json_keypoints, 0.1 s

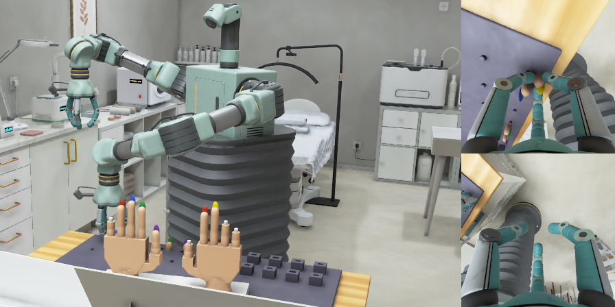R 418 -283 306, 0 1 -100, -61 -79 0, 39, tips 0 -28 146, 24 14 146, -24 14 147. L 473 25 32, 0 0 -100, -6 -100 0, 17, tips 0 17 147, 13 -7 147, -15 -9 146. Base. Camera 1232 1550 653, -60 -77 -22, -79 61 4
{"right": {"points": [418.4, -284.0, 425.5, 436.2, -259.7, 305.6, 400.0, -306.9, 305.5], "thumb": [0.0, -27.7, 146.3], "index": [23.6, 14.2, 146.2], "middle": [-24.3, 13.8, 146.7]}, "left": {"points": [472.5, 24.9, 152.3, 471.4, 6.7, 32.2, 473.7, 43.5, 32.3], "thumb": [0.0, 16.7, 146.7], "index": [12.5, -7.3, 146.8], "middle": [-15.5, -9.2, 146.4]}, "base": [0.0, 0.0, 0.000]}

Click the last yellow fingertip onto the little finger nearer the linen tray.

{"right": {"points": [418.4, -284.0, 425.5, 436.3, -259.7, 305.6, 400.1, -306.9, 305.4], "thumb": [0.0, -26.9, 146.3], "index": [23.8, 14.2, 146.1], "middle": [-24.4, 13.8, 146.6]}, "left": {"points": [472.6, 24.1, 151.5, 472.0, 13.3, 31.5, 473.4, 35.4, 31.5], "thumb": [0.0, 15.7, 146.7], "index": [11.5, -6.3, 146.8], "middle": [-15.5, -8.2, 146.4]}, "base": [-0.1, 0.0, 0.000]}
